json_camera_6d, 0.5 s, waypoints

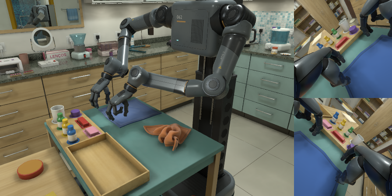R -246 29 1214, 1 92 39, -70 29 -66, 51, tips 17 13 124, 27 80 125, 6 81 125, -13 41 67. L -138 84 1086, 2 92 40, 90 -19 39, 50, tips 17 -14 124, 27 -80 125, 6 -80 124, -13 -40 67. Base. Camera 544, -2 -92 -39
{"right": {"position": [-0.246, 0.029, 1.214], "rotation": [0.716, 0.262, -0.647, -0.698, 0.288, -0.655], "gripper": 0.051, "thumb": [0.017, 0.013, 0.124], "index": [0.027, 0.080, 0.125], "middle": [0.006, 0.081, 0.125], "ring": [-0.013, 0.041, 0.067]}, "left": {"position": [-0.138, 0.084, 1.086], "rotation": [-0.432, -0.355, 0.829, 0.902, -0.186, 0.390], "gripper": 0.050, "thumb": [0.017, -0.014, 0.124], "index": [0.027, -0.080, 0.125], "middle": [0.006, -0.080, 0.124], "ring": [-0.013, -0.040, 0.067]}, "base": [0.000, 0.000, 0.000]}

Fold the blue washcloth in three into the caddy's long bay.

{"right": {"position": [-0.244, 0.060, 1.229], "rotation": [0.687, 0.273, -0.674, -0.727, 0.276, -0.629], "gripper": 0.051, "thumb": [0.017, 0.013, 0.124], "index": [0.026, 0.081, 0.125], "middle": [0.006, 0.081, 0.125], "ring": [-0.013, 0.041, 0.067]}, "left": {"position": [-0.137, 0.117, 1.098], "rotation": [-0.390, -0.366, 0.845, 0.920, -0.173, 0.351], "gripper": 0.050, "thumb": [0.017, -0.013, 0.124], "index": [0.027, -0.080, 0.125], "middle": [0.006, -0.081, 0.124], "ring": [-0.013, -0.040, 0.067]}, "base": [0.000, 0.000, 0.000]}
